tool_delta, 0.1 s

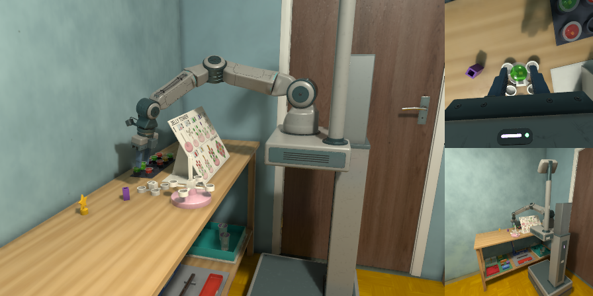R -319 417 1272, -18 98 8, 42 0 91, 38. Base. Camera 525, 0 27 96, 100 0 0

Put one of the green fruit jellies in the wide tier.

R446490485505500474498 B500500500
